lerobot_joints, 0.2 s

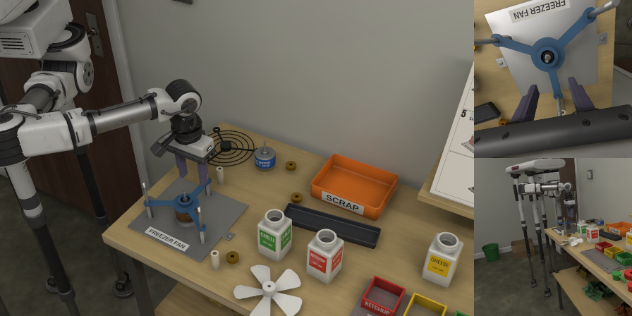R joints 90 100 -86 128 101 -87 -29, 581 -162 108, 0 0 -100, -92 40 0, 49. Torso joints 647. Base. Camera 883 -1124 998, -15 75 -64, 99 16 -5
{"j1.pos": 90.3, "j2.pos": 100.4, "j3.pos": -85.9, "j4.pos": 127.7, "j5.pos": 100.8, "j6.pos": -86.6, "j7.pos": -29.1, "grip.pos": 45, "t1.pos": 646.8, "forward.pos": 0.0, "left.pos": 0.0, "turn_left.pos": 0.0}

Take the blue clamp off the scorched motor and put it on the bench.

{"j1.pos": 94.9, "j2.pos": 100.2, "j3.pos": -85.9, "j4.pos": 127.2, "j5.pos": 100.6, "j6.pos": -87.0, "j7.pos": -34.2, "grip.pos": 45, "t1.pos": 647.8, "forward.pos": -0.1, "left.pos": 0.0, "turn_left.pos": 0.0}
